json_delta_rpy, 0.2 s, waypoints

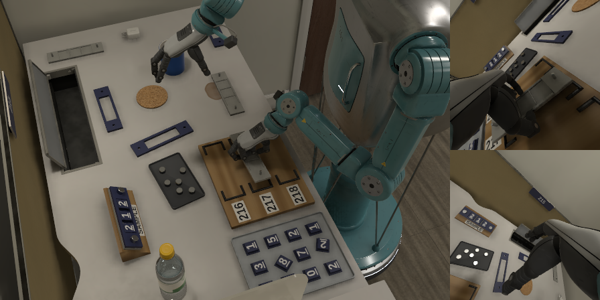R 548 17 333, 0 0 -100, 100 0 0, 96, tips 15 -12 123, 21 106 124, 4 106 125. L 383 73 41, 0 1 -100, -98 -19 0, 26, tips 17 -19 108, 16 -76 107, 6 -44 63. Base. Camera 594 953 1228, -10 -61 -79, -99 16 0

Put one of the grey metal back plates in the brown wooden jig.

{"right": {"position": {"x": 0.1, "y": 0.0, "z": -0.1}}, "left": {"position": {"x": -0.1, "y": -0.5, "z": -6.7}, "rotation": {"roll": -0.3, "pitch": 0.0, "yaw": -0.1}, "grip": 0.13, "thumb": {"thumb_x": 0.6, "thumb_y": -18.3, "thumb_z": -6.5}, "index": {"index_x": 2.9, "index_y": 17.5, "index_z": -6.8}, "middle": {"middle_x": 0.0, "middle_y": 0.0, "middle_z": 0.6}}}
